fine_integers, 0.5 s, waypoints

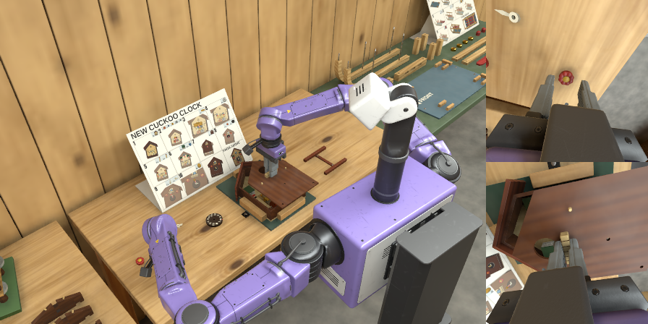R 503 11 981, 0 0 -100, -99 -12 0, 11. L 384 470 891, 0 0 -100, -95 -30 0, 40. Base. Camera -460 726 2031, 65 -41 -64, -57 -82 -5
50325,1054,98052,-23469,20883,0,1118,38397,47047,89057,25307,-18601,-12,4008,0,0,0

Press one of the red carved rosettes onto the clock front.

53571,1413,97783,-23503,20937,43,41,38526,47202,86337,25401,-18400,-73,8,-8,0,0
